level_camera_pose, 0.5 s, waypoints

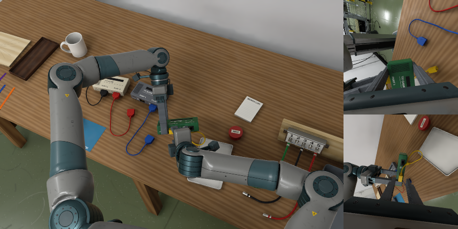R -101 1090 623, -24 66 72, 3 74 -67, 36. L -145 1157 697, 3 74 -67, -3 67 74, 77. Camera 2090, -9 84 54, 99 10 0
R475772406476566572503574433036 L464789424503574433497567574077

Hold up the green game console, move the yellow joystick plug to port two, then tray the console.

L464789424503574433497567574067
